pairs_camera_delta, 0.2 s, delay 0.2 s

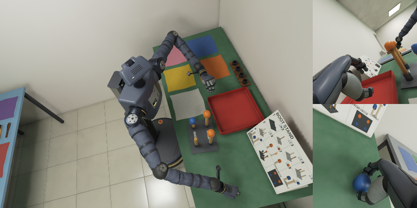R 463 548 1304, 20 50 84, 95 11 -29, 40, tips 15 18 124, 24 74 125, 6 72 125, -10 40 60, -21 41 55. L 402 -102 1547, 34 93 11, -16 -6 99, 44, tips 15 -17 124, 23 -76 125, 6 -77 125, -10 -40 66, -22 -39 59. Base. Camera 1489, -21 -50 -84

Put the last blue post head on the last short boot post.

R: position x=-6 y=-12 z=-19 grip=-14 thumb thumb_x=+1 thumb_y=+17 thumb_z=-4 index index_x=-1 index_y=-10 index_z=-2 middle middle_x=+0 middle_y=-8 middle_z=-2 ring ring_x=+0 ring_y=+0 ring_z=-3 little little_x=+0 little_y=+0 little_z=-2 | L: position x=+0 y=+0 z=+0 grip=+1 thumb thumb_x=+0 thumb_y=+0 thumb_z=+0 index index_x=+0 index_y=+0 index_z=+0 middle middle_x=+0 middle_y=+0 middle_z=+0 ring ring_x=+0 ring_y=+0 ring_z=+0 little little_x=+0 little_y=+0 little_z=+0 | base forward=+0 left=+0 turn_left=+0.0
